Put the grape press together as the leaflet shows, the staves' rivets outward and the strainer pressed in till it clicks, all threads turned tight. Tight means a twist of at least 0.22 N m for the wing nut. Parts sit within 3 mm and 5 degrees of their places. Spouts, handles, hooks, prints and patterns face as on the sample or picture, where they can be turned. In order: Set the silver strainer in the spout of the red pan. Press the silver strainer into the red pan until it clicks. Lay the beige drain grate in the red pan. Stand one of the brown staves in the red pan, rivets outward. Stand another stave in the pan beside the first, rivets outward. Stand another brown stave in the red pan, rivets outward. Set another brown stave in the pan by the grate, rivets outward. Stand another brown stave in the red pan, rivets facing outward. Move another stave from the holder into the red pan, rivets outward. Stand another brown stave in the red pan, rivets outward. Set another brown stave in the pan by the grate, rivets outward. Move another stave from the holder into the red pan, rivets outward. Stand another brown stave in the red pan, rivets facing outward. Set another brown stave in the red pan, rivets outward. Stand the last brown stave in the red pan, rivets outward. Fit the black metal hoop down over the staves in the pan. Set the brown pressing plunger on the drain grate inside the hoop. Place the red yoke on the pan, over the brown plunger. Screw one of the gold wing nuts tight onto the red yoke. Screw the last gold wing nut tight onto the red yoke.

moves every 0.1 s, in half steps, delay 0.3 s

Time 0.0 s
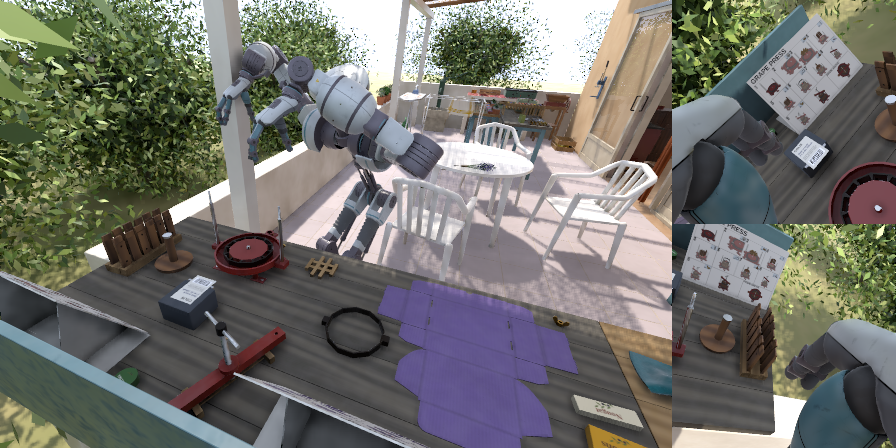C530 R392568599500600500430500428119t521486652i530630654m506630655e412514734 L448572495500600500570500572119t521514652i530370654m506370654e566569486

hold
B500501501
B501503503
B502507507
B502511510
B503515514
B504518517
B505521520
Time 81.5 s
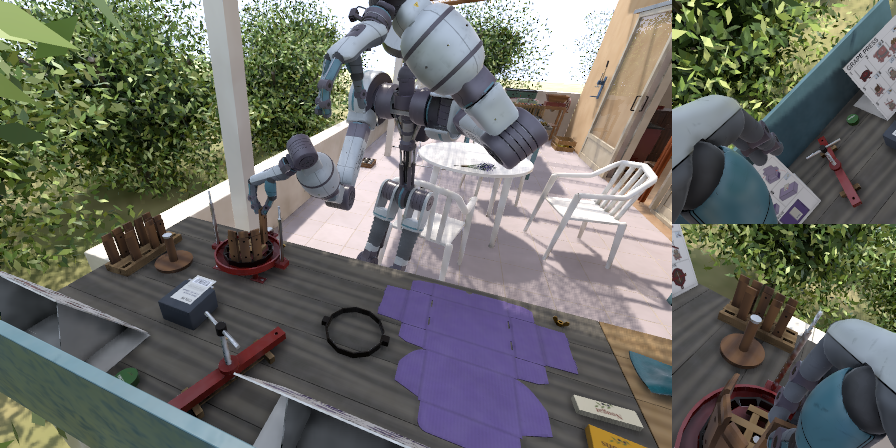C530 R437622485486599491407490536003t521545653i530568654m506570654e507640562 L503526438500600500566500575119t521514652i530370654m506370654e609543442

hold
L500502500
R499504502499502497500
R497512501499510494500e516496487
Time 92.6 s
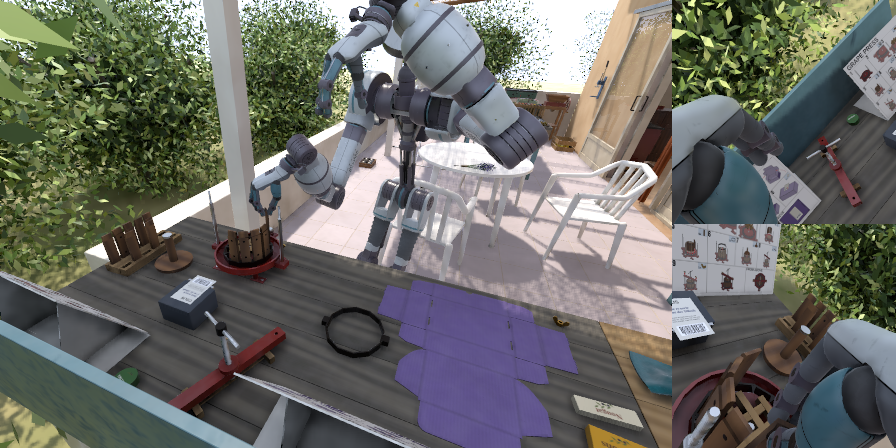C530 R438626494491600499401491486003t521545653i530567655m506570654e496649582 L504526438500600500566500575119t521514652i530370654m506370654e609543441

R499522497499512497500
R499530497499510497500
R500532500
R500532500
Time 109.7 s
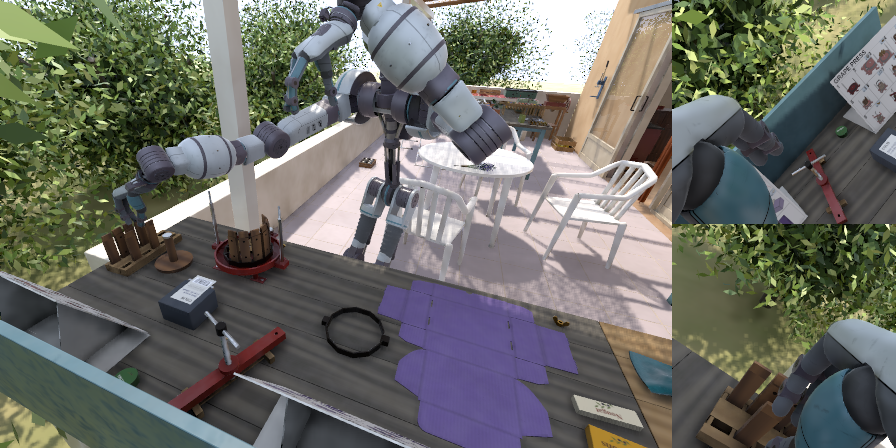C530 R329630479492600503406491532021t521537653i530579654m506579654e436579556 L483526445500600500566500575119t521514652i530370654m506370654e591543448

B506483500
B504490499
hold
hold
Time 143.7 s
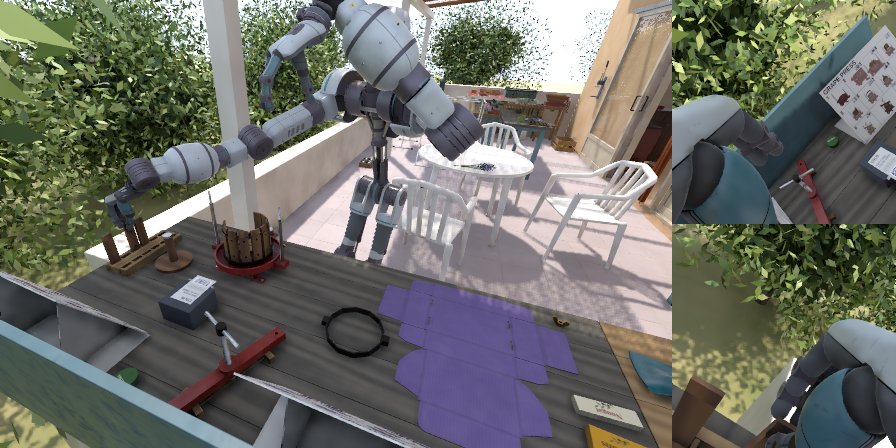C530 R305648499492600503406491533013t521541653i530575654m506574654e416586572 L470526450500600500567500575119t521514652i530370654m506370654e576543454

Rt499500500i500500501m500499500
Rt500506498i500497499m500499499
Rt501512496i500493497m501497498
R499498502t502517494i500490496m501495497
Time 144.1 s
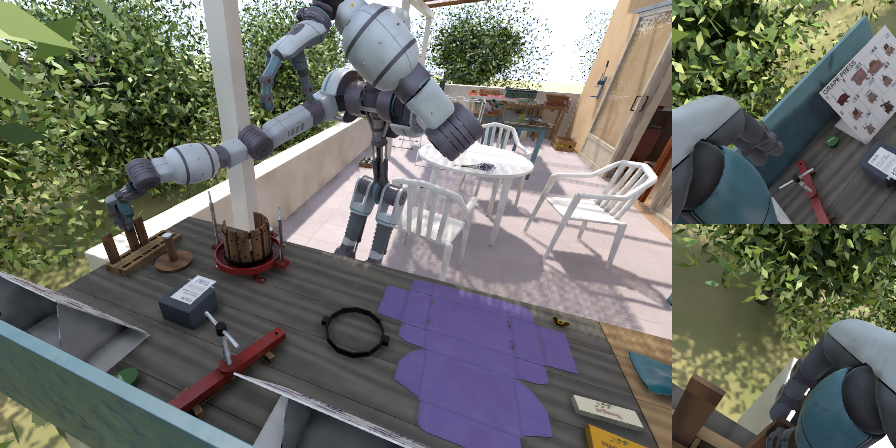C530 R305648499492600503406491533005t522545654i530571655m505569655e416587572 L470526450500600500567500575119t521514652i530370654m506370654e576543454

R500480500
R500458500m500494498
R500430500i499490496
R502408501500498500500m500494497
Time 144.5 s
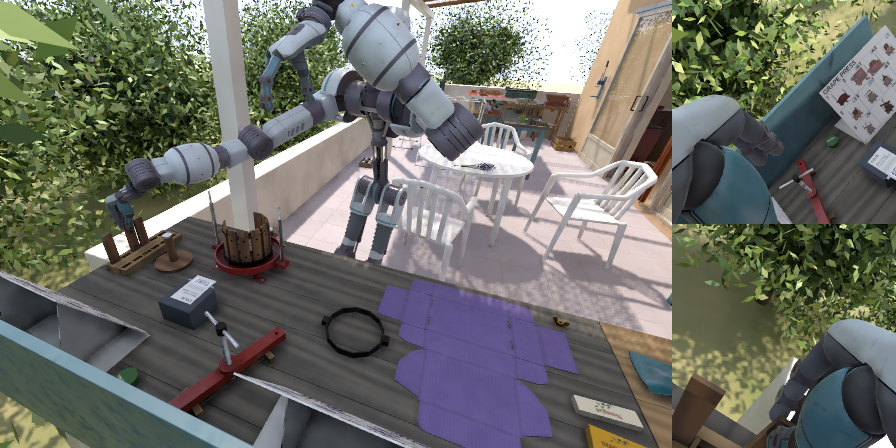C530 R305648499492600503406491533003t522546653i530570654m506569654e416587572 L470526450500600500567500575119t521514652i530370654m506370654e576543454

R508394498500490500500
R518392498500484500500e481510531
R531400497501474498500e483524539
R545410495501466498500e487532540
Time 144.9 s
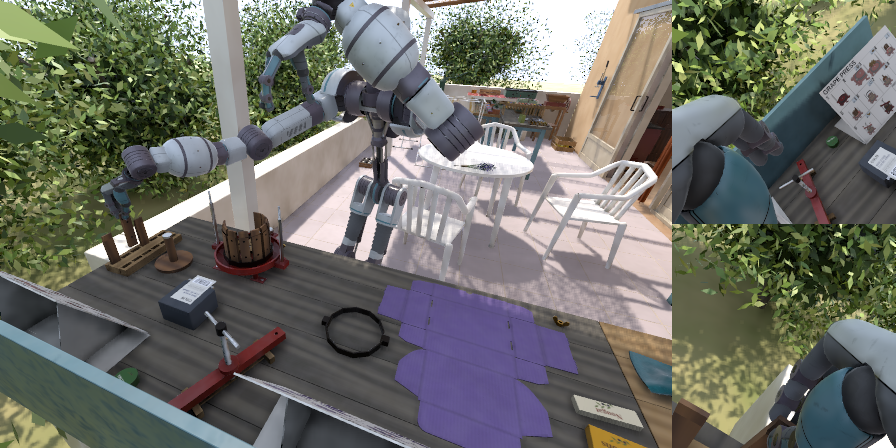C530 R305634499491600503406491533002t522547653i530570654m506569655e414587574 L470526450500600500567500575119t521514652i530370654m506370654e576543454

R558428494501460498500
R567440491498460499500
R576456489499460497500
R581468488501460498500
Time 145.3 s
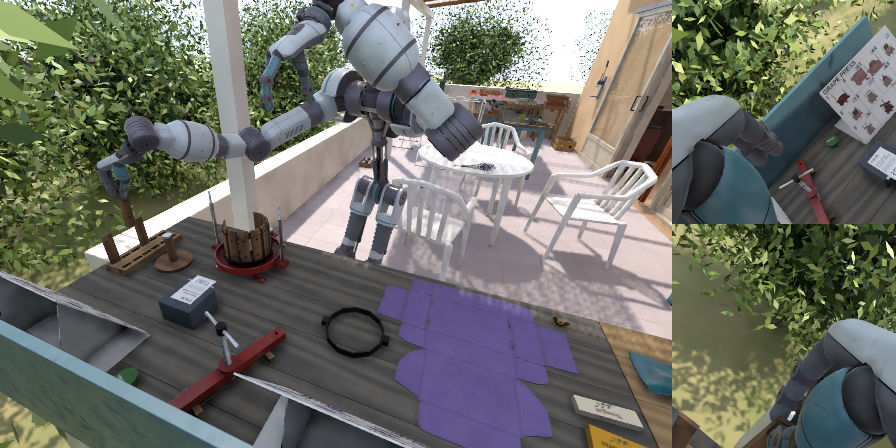C530 R311613499491600502402491516002t522547653i529570654m506569654e411592582 L470526450500600500567500575119t521514652i530370654m506370654e576543454

R584478488501460498500
R587488487499460497500
R588494485499460497500
R590494487499460497500
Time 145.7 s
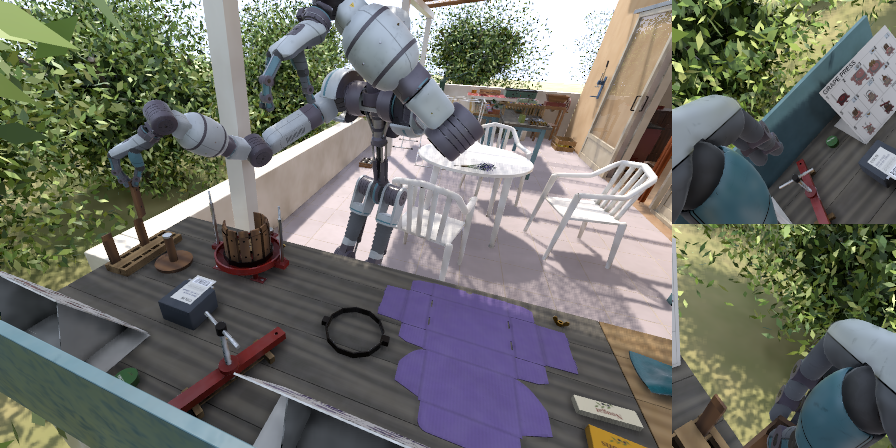C530 R327602496490600499401490487002t522547653i529570654m506569654e412601589 L470526450500600500567500575119t521514652i530370654m506370654e576543454

R590494487501460498500e507528525
R590494487501460498500
R588496488499460497500
R588496488499460497500
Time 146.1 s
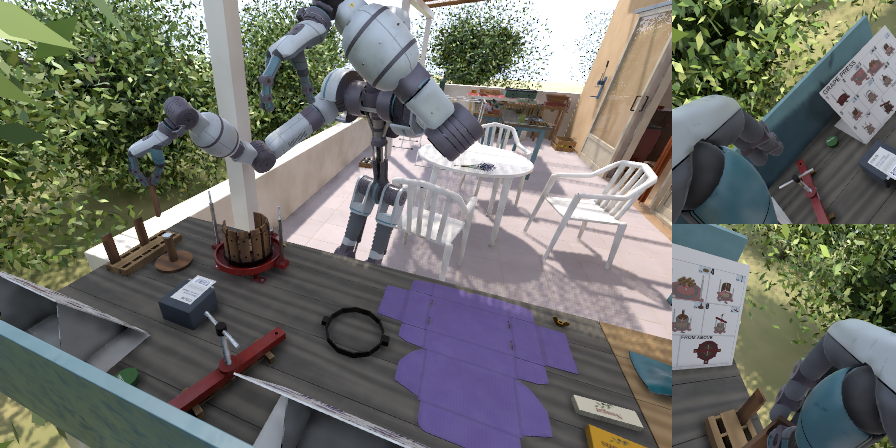C530 R342600494491599497408490463002t522547653i529570654m506569654e414610595 L470526450500600500567500575119t521514652i530370654m506370654e576543454

R589496491499460497500
R589494494499458497500
R588496500501458496500
R588494503501460498500
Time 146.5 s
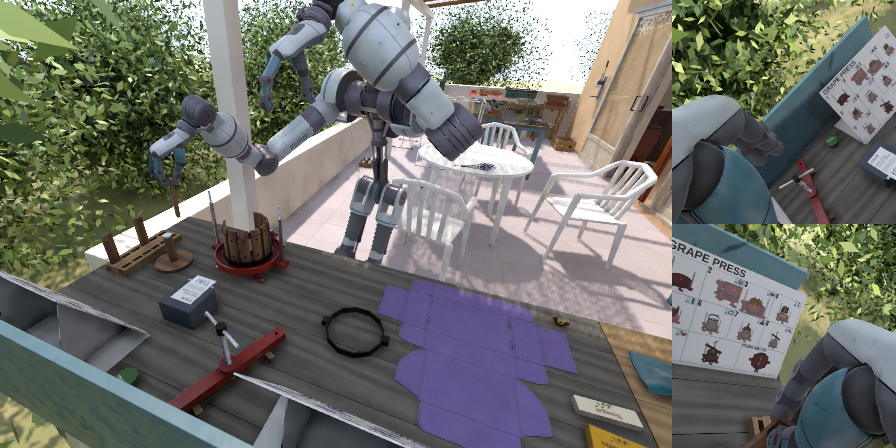C530 R364599491492599494424490435002t522547653i529570654m506569654e416615599 L470526450500600500567500575119t521514652i530370654m506370654e576543454

R586494509501460498500
R586494516499460497500
R584494526501460496500
R581496534501460496500
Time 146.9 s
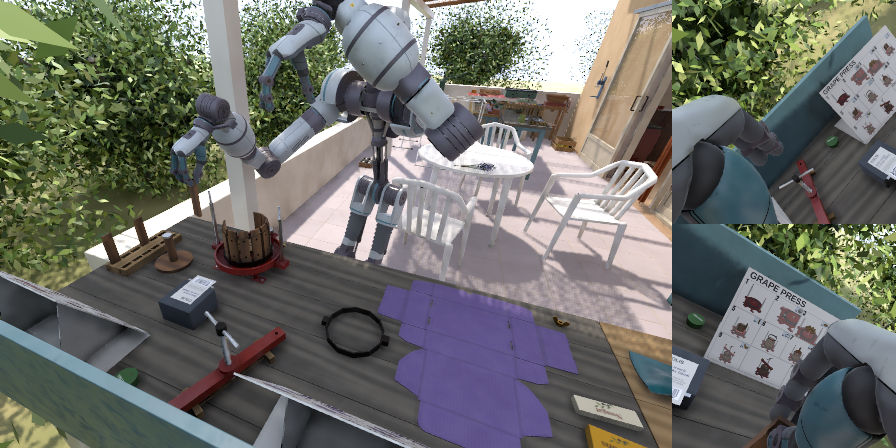C530 R382597491494600493447490416002t522547653i529570654m506569654e418619602 L470526450500600500567500575119t521514652i530370654m506370654e576543454

R573498546499460497500
R567504554501460498500
R561522556501460498500
R554540552502462497500
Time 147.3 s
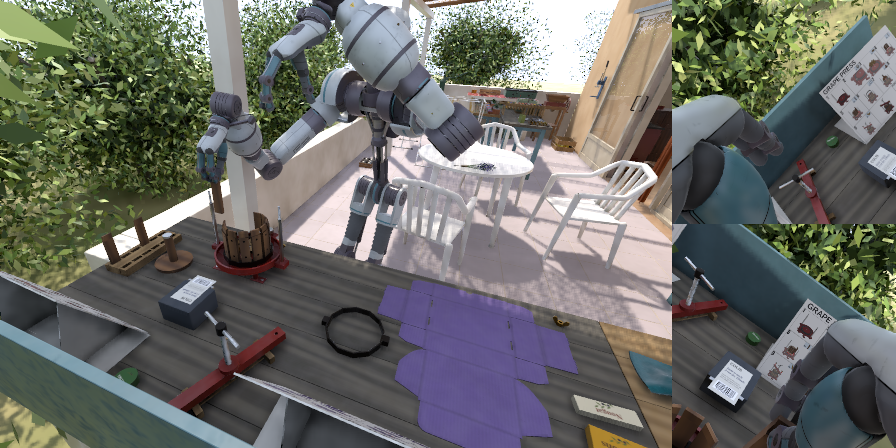C530 R398596495496600492469491405002t522547653i529570654m506569654e419623606 L470526450500600500567500575119t521514652i530370654m506370654e576543454

R544570542501466496500
R530590530501474496500
R517602517502484497500
R505596506501492498500e535540544
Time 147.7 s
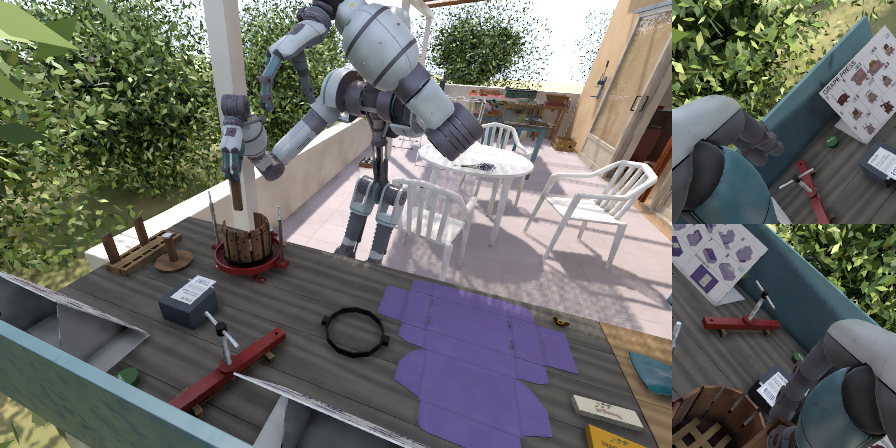C530 R413600507498600491501491400002t522547653i529570654m506569654e420628616 L470526451500600500567500575119t521514652i530370654m506370654e576543454

R502576501
R502554501
R500526500500500500500
hold
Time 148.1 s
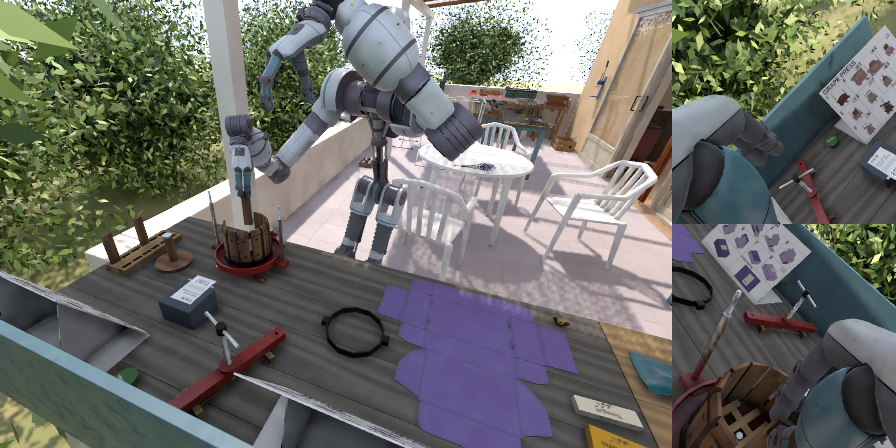C530 R418619512501600491514491401002t522547653i529570654m506569654e426637628 L470526451500600500567500575119t521514652i530370654m506370654e576543454

hold
hold
R502512501501490503500
R503522502504484505500
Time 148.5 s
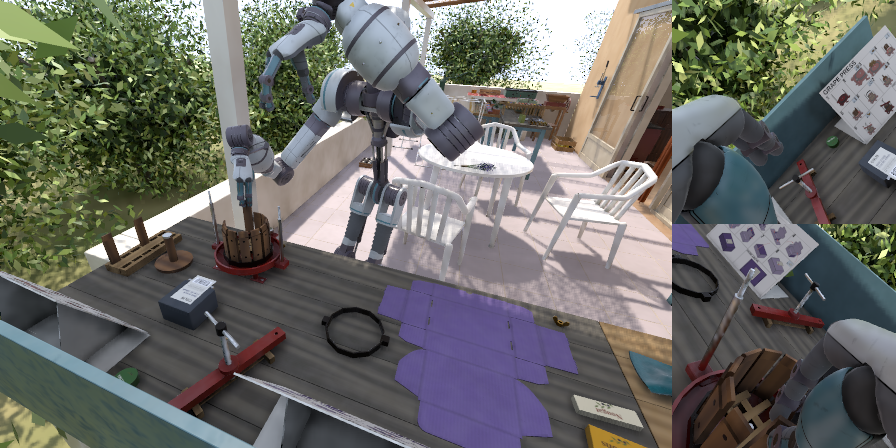C530 R418626512501600491514491401002t522547653i529570654m506569654e429639631 L470526451500600500567500575119t521514652i530370654m506370654e576543454

R501530503502488504500
R500530500
R500534500
R502532501
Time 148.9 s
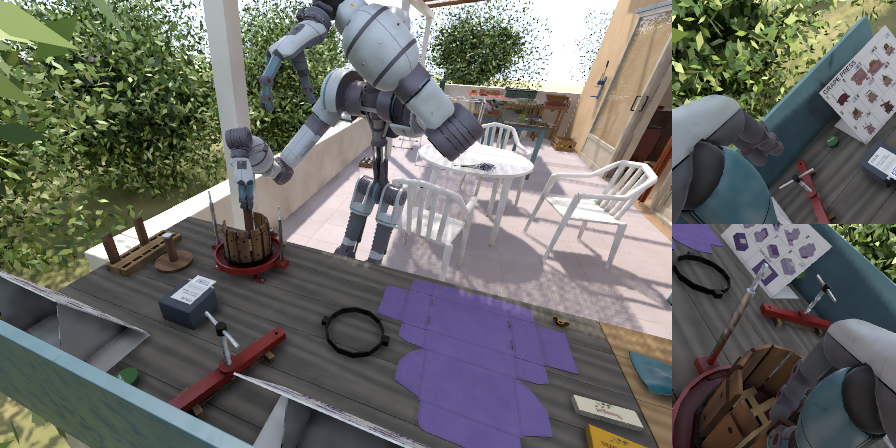C530 R418629512500600493522493403002t522547653i529570654m506569654e428639632 L470526450500600500567500575119t521514652i530370654m506370654e576543454

R500528500
R500522500
R500512500
hold
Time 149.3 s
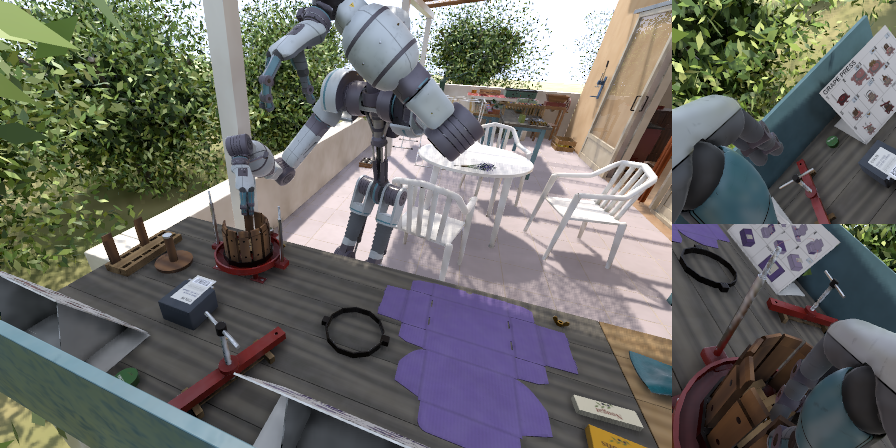C530 R418636512499600493522493403002t522547653i529570654m506569654e430641634 L470526450500600500567500575119t521514652i530370654m506370654e576543454

hold
hold
Rt501507498i500495499m500497499
R500502500t500499500i500499500m500499500
